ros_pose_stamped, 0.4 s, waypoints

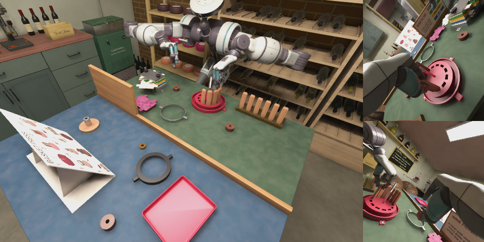R 654 107 194, 38 60 -70, 39 59 71, 24, tips 21 27 153, 22 89 154, 8 54 93. L 581 391 117, 21 21 -96, -93 36 -12, 0, tips 21 -45 153, 24 -74 155, 9 -56 79. Base. Camera 1450 779 660, -58 -45 -67, -62 79 1
right_pose: {position: {x: 0.6540, y: 0.1073, z: 0.1943}, orientation: {x: 0.264, y: 0.885, z: 0.369, w: 0.107}}
right_gripper: {position: 0.0239}
right_thumb: {thumb_x: 0.0212, thumb_y: 0.0271, thumb_z: 0.1535}
right_index: {index_x: 0.0221, index_y: 0.0885, index_z: 0.1543}
right_middle: {middle_x: 0.0084, middle_y: 0.0543, middle_z: 0.0930}
left_pose: {position: {x: 0.5807, y: 0.3907, z: 0.1171}, orientation: {x: -0.566, y: 0.811, z: 0.027, w: 0.146}}
left_gripper: {position: 0.0000}
left_thumb: {thumb_x: 0.0210, thumb_y: -0.0451, thumb_z: 0.1528}
left_index: {index_x: 0.0241, index_y: -0.0744, index_z: 0.1545}
left_middle: {middle_x: 0.0089, middle_y: -0.0557, middle_z: 0.0789}
base: {forward: 0.0000, left: 0.0000, turn_left: 0.000}

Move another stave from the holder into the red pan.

right_pose: {position: {x: 0.6541, y: 0.1073, z: 0.1943}, orientation: {x: 0.264, y: 0.885, z: 0.369, w: 0.107}}
right_gripper: {position: 0.0234}
right_thumb: {thumb_x: 0.0215, thumb_y: 0.0269, thumb_z: 0.1532}
right_index: {index_x: 0.0221, index_y: 0.0888, index_z: 0.1545}
right_middle: {middle_x: 0.0084, middle_y: 0.0543, middle_z: 0.0933}
left_pose: {position: {x: 0.5804, y: 0.4071, z: 0.1674}, orientation: {x: -0.586, y: 0.796, z: 0.035, w: 0.145}}
left_gripper: {position: 0.0055}
left_thumb: {thumb_x: 0.0210, thumb_y: -0.0411, thumb_z: 0.1517}
left_index: {index_x: 0.0231, index_y: -0.0784, index_z: 0.1535}
left_middle: {middle_x: 0.0089, middle_y: -0.0549, middle_z: 0.0794}
base: {forward: 0.0000, left: 0.0001, turn_left: 0.000}
